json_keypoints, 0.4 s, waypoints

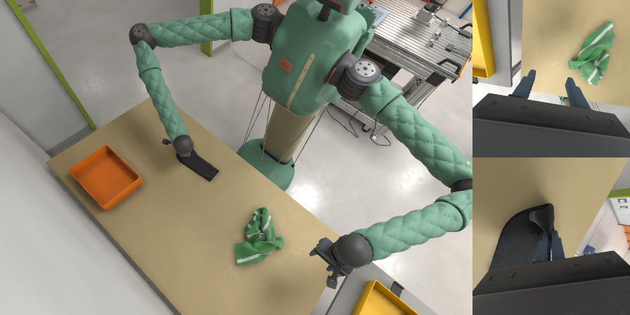R 606 -233 857, -34 -40 -85, -55 -65 53, 5. L 676 545 1071, 0 -1 -100, 0 -100 1, 60. Base. Camera 1015 335 1924, -44 -27 -86, -66 74 10
{"right": {"points": [647.3, -184.9, 959.2, 613.0, -224.8, 850.7, 599.4, -241.0, 863.8]}, "left": {"points": [676.5, 545.2, 1190.8, 676.3, 504.7, 1071.0, 676.0, 584.4, 1070.6]}, "base": [0.0, 0.0, 0.000]}

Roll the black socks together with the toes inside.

{"right": {"points": [677.0, -151.1, 923.4, 637.9, -202.7, 820.4, 620.0, -226.5, 846.8]}, "left": {"points": [676.4, 545.6, 1190.4, 676.4, 505.1, 1070.6, 676.1, 584.8, 1070.1]}}
